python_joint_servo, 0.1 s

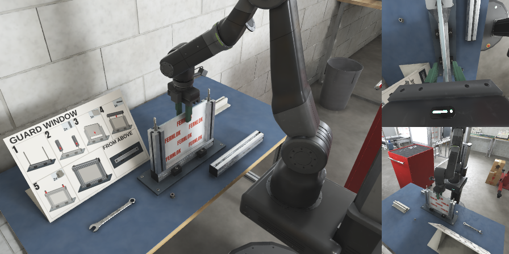R joints -16 29 98 0 53 -73, 483 55 983, -1 0 -100, -100 1 1, 35. Torso joints 483. Base. Camera -149 688 1608, 55 -58 -60, -72 -69 1
arm.servo_j([-0.280, 0.505, 1.713, 0.003, 0.928, -1.280])
arm.gripper.move(0.035)
torso.move(0.483)
base.move(0.000, 0.000, 0.000)

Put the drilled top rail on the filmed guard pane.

arm.servo_j([-0.278, 0.437, 1.701, -0.002, 0.996, -1.280])
arm.gripper.move(0.075)
